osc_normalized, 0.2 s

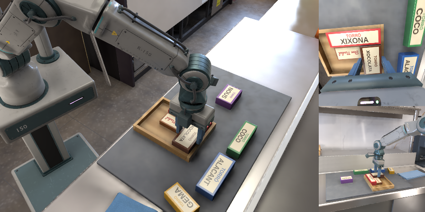R 583 291 54, 0 1 -100, 97 25 1, 56. Camera 911 -83 680, -54 44 -72, 64 77 -1

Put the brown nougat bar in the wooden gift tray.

[0.004, 0.002, -0.030, 0.000, 0.000, 0.000, 0.16]
